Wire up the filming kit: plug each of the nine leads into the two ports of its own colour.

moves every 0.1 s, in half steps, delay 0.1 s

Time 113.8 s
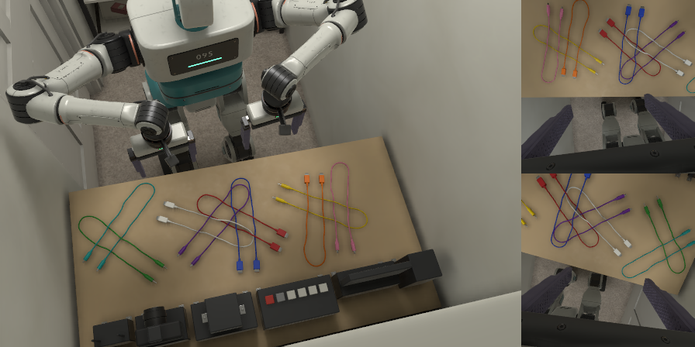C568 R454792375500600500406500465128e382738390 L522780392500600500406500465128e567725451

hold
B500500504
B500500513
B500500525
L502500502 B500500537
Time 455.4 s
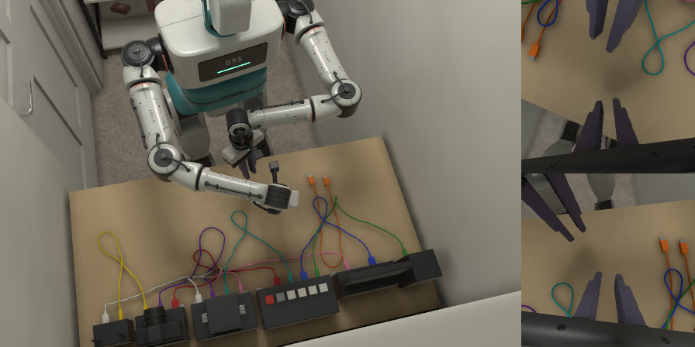C568 R532841371502595532600500496023e459778370 L514845392516597483430499429018e576773422

L502500502 B500500560
B500500565
B500500565
B500500560
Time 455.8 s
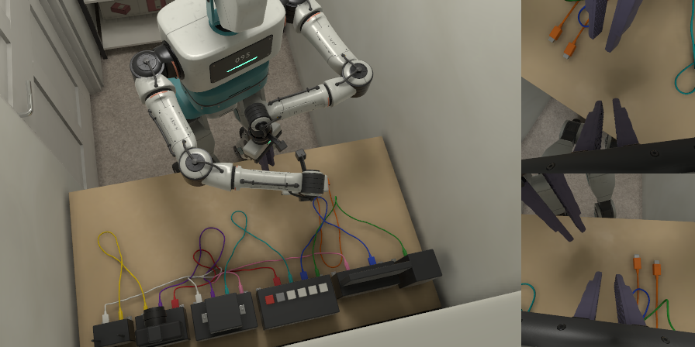C568 R552841383495595531599500515023e480778368 L530845400518597487445499417018e585773441

B500500551
B500500537
B500500520
R498500498
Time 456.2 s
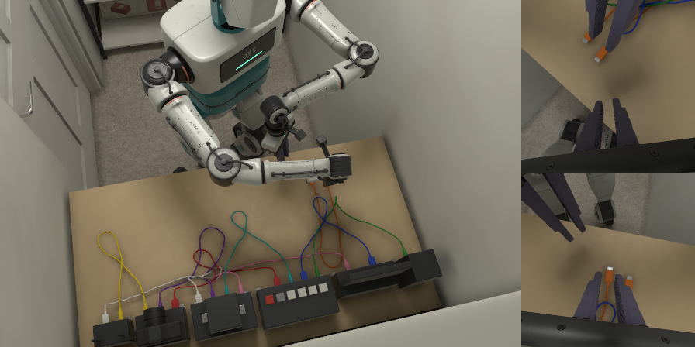C568 R563841391491595530596500527023e494778369 L539845406520597489455499411018e589774454

L498500498
hold
R500500500
hold
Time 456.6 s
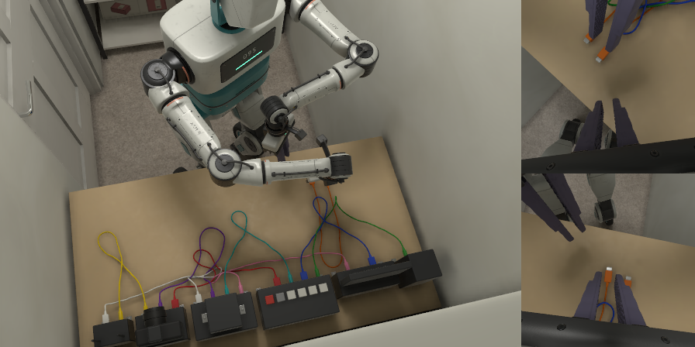C568 R563841391492595530596500526023e493778368 L539845406520597489455499411018e589774453

hold
R502506502500498500500
R505516505498496500500
R505538505
R502560502
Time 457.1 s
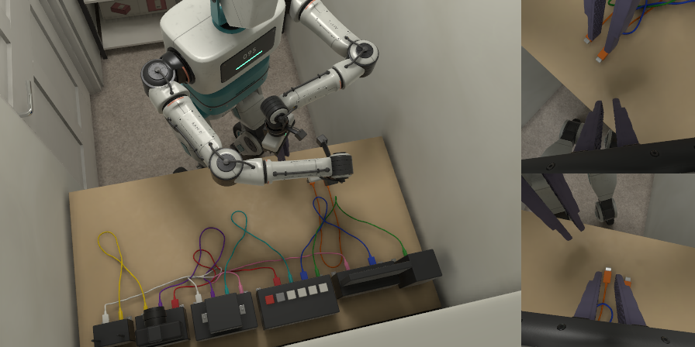C568 R563845392491595529596500528023e494780369 L539845406520597489455499411018e589773453

R500570500
R500564500
R500544500
R500524500
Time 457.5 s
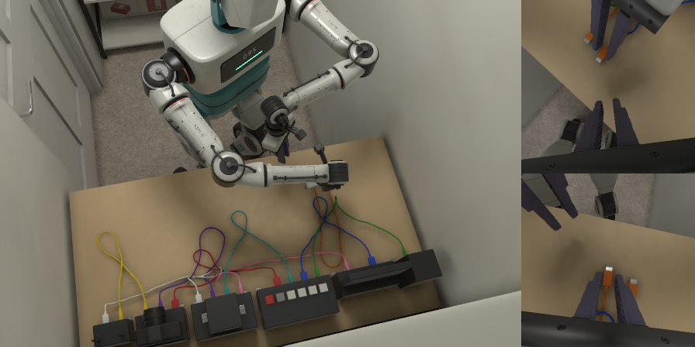C568 R563858392491595530596500528023e495787371 L539845406520597489455499411018e589773453

R500510498
hold
hold
R500498500500500500477
hold
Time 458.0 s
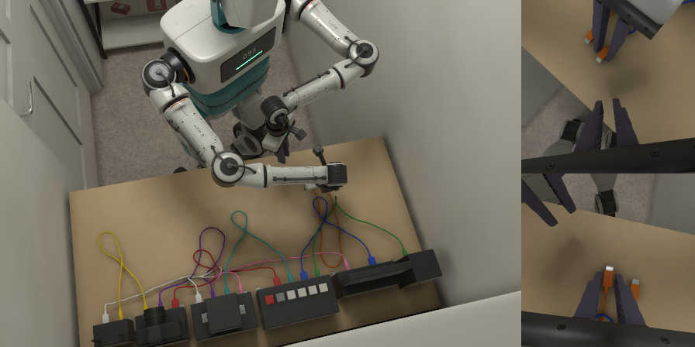C568 R563859392491595529596500528023e495788371 L539845406520597489455499411018e589773453

R500500500
hold
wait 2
R500490498
R501476496
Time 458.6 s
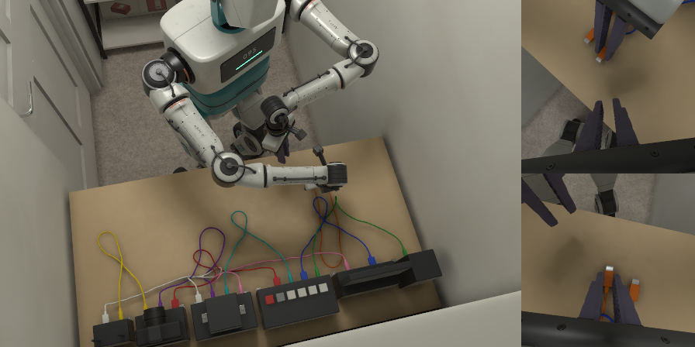C568 R563859391491595530596500528016e494788371 L539845406520597489455499411018e589774453

R503450490500502500500e499472494
R502432486500504500500e495462491
R495438476500516500500e483466482
R488458469500532500500e464480473
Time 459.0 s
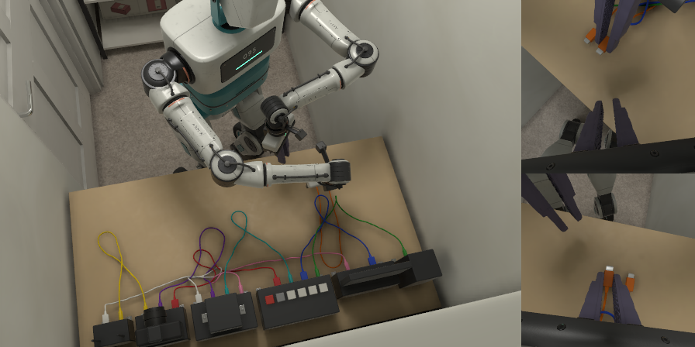C568 R563846388493595530597500523016e493781368 L539845406520597489455499411018e589774453

R480480458502552500500e440492462
R473494451502568500500
R469500446500574500500
R466500442500576500500
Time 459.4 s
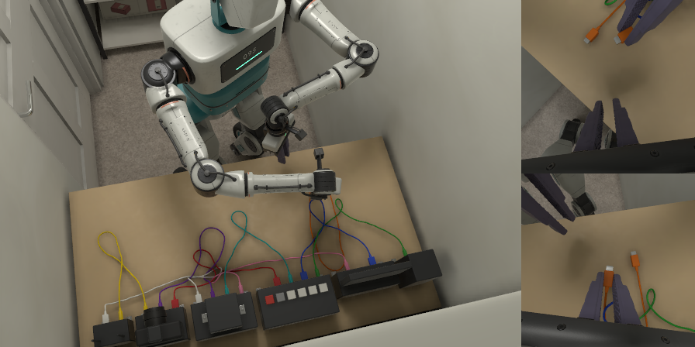C568 R558844378508595530597499476016e477780359 L539845405520597489455499411018e589774453

R466500442502578502500
R466500440502578502500e422494478
R466502440500578502500e427490483
R466500440500578500500e428490487
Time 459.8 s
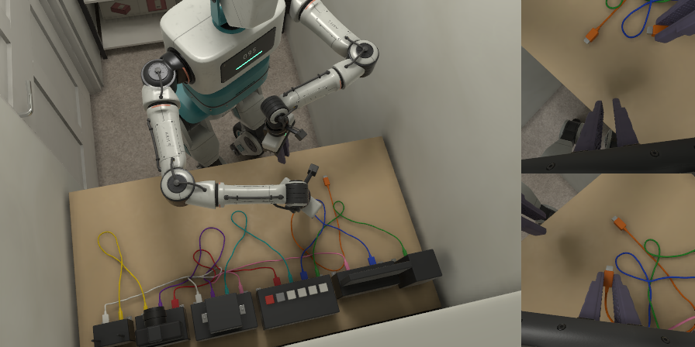C568 R550844364523595521567500425016e460780354 L539845406520597489455499411018e589773453

R466500438500578500500
R463500436500578502500
R462500439500578502500
R462500439500578500500
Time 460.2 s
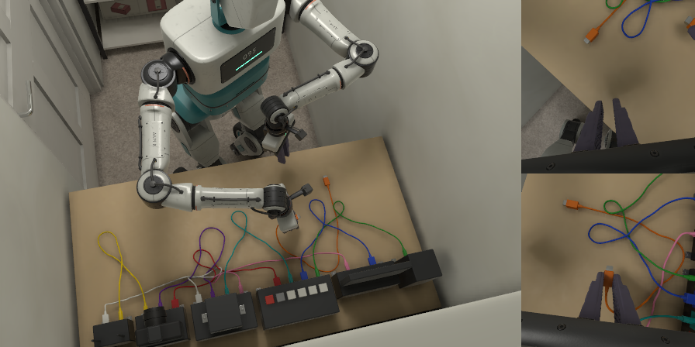C568 R543844351530595504514500401016e447778353 L539845406520597489455499411018e589774453

R459500437500578500500
R459502437500578502500e474492501
R459500437500578502500e478486501
R457500437500578500500
